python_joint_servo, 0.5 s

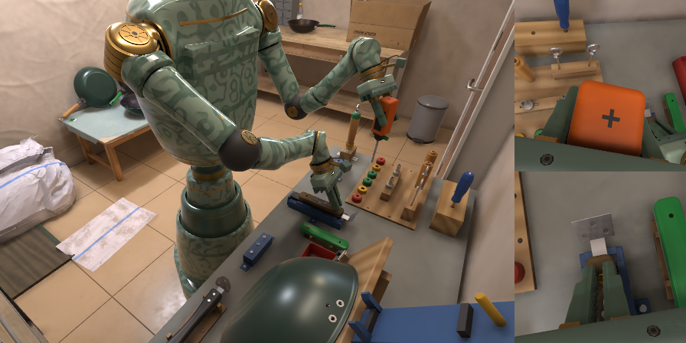R joints 64 -1 -100 74 55 -87 -64, 481 59 72, 49 -1 -87, 1 -100 2, 8. L joints 30 4 5 120 149 135 -65, 528 235 301, 60 -23 -77, -35 -94 1, 42. Torso joints 357. Base. Camera 667 -634 700, -46 66 -60, 82 57 0
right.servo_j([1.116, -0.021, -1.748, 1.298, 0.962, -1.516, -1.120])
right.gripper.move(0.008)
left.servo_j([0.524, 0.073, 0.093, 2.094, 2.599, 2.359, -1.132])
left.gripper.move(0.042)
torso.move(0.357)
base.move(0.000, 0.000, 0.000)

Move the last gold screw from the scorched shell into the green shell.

right.servo_j([1.125, -0.014, -1.739, 1.321, 0.975, -1.537, -1.113])
right.gripper.move(0.005)
left.servo_j([0.525, 0.075, 0.091, 2.096, 2.598, 2.363, -1.131])
left.gripper.move(0.032)
